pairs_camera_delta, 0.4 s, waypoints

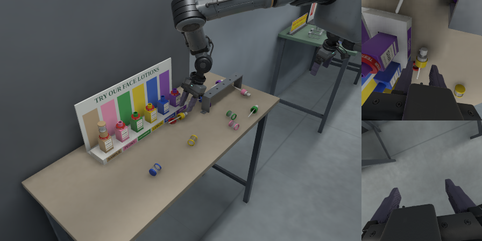R 699 -261 1462, -1 66 75, 79 -46 42, 94. L 22 -63 1288, -35 82 45, 72 54 -44, 36. Base. Camera 1611, 0 -80 -60

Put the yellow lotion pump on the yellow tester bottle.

R: position x=+0 y=+0 z=+0 | L: position x=-8 y=+20 z=+12 | base forward=+0 left=+0 turn_left=+0.0
